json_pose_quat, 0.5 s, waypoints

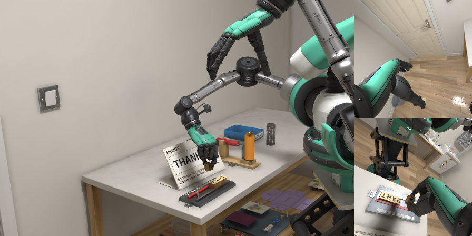R 437 -139 114, -2 -1 -100, -66 75 1, 11, tips 15 29 124, 15 64 125, 7 45 63, -10 43 56, -22 42 51. L 379 356 510, 1 0 -100, -100 0 -1, 96, tips 15 12 123, 21 -106 124, 4 -106 125, -13 -107 122, -28 -104 102. Base. Camera 479 1275 652, 4 -97 -25, -100 -3 -4
{"right": {"position": [0.437, -0.139, 0.114], "rotation": [0.011, 0.351, -0.936, 0.001], "gripper": 0.011, "thumb": [0.015, 0.029, 0.124], "index": [0.015, 0.064, 0.125], "middle": [0.007, 0.045, 0.063], "ring": [-0.010, 0.043, 0.056], "little": [-0.022, 0.042, 0.051]}, "left": {"position": [0.379, 0.356, 0.510], "rotation": [0.003, -0.707, 0.708, -0.002], "gripper": 0.096, "thumb": [0.015, 0.012, 0.123], "index": [0.021, -0.106, 0.124], "middle": [0.004, -0.106, 0.125], "ring": [-0.013, -0.107, 0.122], "little": [-0.028, -0.104, 0.102]}, "base": [0.000, 0.000, 0.000]}

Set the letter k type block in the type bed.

{"right": {"position": [0.435, -0.122, 0.066], "rotation": [0.006, 0.435, -0.901, -0.001], "gripper": 0.000, "thumb": [0.016, 0.046, 0.119], "index": [0.017, 0.048, 0.120], "little": [-0.021, 0.041, 0.051]}, "left": {"position": [0.379, 0.356, 0.511]}}
